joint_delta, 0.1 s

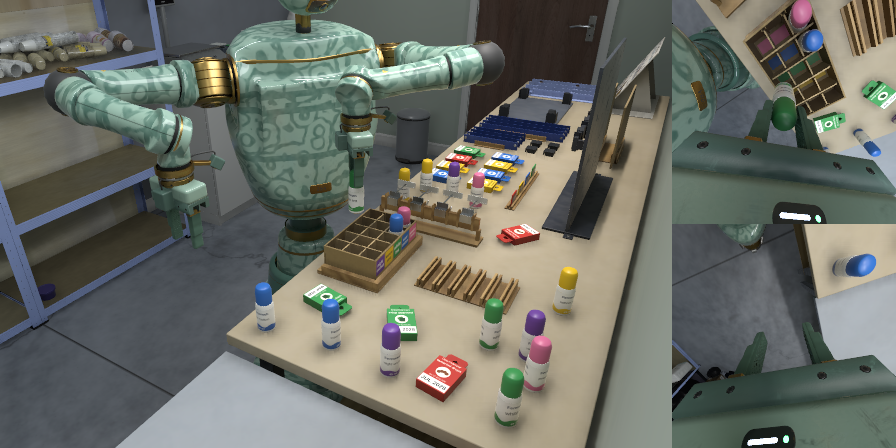R joints 121 72 -119 114 -115 99 -111, 410 -369 187, 0 1 -100, 86 52 0, 51. L joints 107 18 -96 123 128 -100 36, 320 27 205, 0 0 -100, 99 -14 0, 31. Torso joints 354. Base. Camera 1355 -420 697, -82 31 -48, 36 93 -2

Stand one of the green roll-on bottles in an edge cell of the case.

R500500500500500500500500 L457495473500435517505495 B500500500
